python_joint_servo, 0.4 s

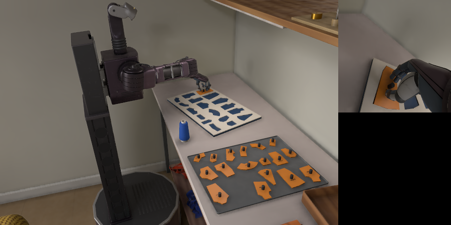R joints 83 -17 -108 64 50 -81 106, 529 182 29, 6 -1 -100, 96 -26 6, 24, tips 12 21 104, 20 58 106, 6 58 106, -9 34 55, -18 33 50. Torso joints 569. Base. Camera -91 -1298 782, 22 84 -49, 95 -30 -8
arm.servo_j([1.454, -0.295, -1.886, 1.112, 0.878, -1.408, 1.858])
arm.gripper.move(0.024)
arm.move_thumb(0.012, 0.021, 0.104)
arm.move_index(0.020, 0.058, 0.106)
arm.move_middle(0.006, 0.058, 0.106)
arm.move_ring(-0.009, 0.034, 0.055)
arm.move_little(-0.018, 0.033, 0.050)
torso.move(0.569)
base.move(0.000, 0.000, 0.000)

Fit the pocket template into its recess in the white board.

arm.servo_j([1.581, -0.242, -1.947, 1.238, 1.004, -1.413, 1.945])
arm.move_thumb(0.012, 0.020, 0.104)
